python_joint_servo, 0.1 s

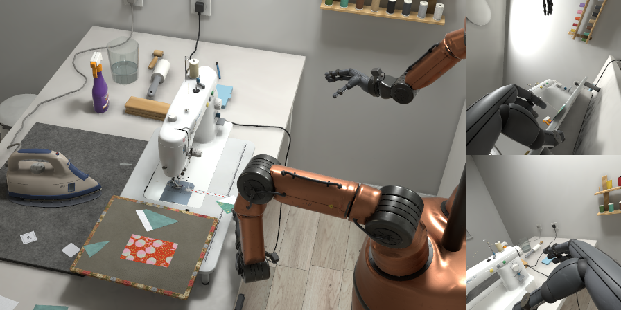R joints -15 27 -16 125 -29 -44 76, 553 -62 1112, 41 83 -37, 90 -43 5, 81, tips 13 -10 103, 18 89 104, 3 90 105, -11 90 102. L joints 32 73 -21 104 -56 -102 -17, 476 298 820, 84 -17 -52, -45 34 -83, 29, tips 13 -11 105, 12 -68 105, 5 -36 62, -8 -34 55. Torso joints 147. Camera -719 1110 2244, 64 -42 -64, -53 -85 3
right.servo_j([-0.260, 0.477, -0.284, 2.184, -0.508, -0.762, 1.335])
right.gripper.move(0.081)
right.move_thumb(0.013, -0.010, 0.103)
right.move_index(0.018, 0.089, 0.104)
right.move_middle(0.003, 0.090, 0.105)
right.move_ring(-0.011, 0.090, 0.102)
left.servo_j([0.559, 1.276, -0.365, 1.813, -0.983, -1.789, -0.290])
left.gripper.move(0.029)
left.move_thumb(0.013, -0.011, 0.105)
left.move_index(0.012, -0.068, 0.105)
left.move_middle(0.005, -0.036, 0.062)
left.move_ring(-0.008, -0.034, 0.055)
torso.move(0.147)

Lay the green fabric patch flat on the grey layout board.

right.servo_j([-0.257, 0.483, -0.284, 2.184, -0.508, -0.768, 1.334])
left.servo_j([0.546, 1.290, -0.335, 1.764, -0.993, -1.734, -0.309])
left.move_index(0.013, -0.068, 0.105)
left.move_ring(-0.008, -0.034, 0.056)
torso.move(0.149)
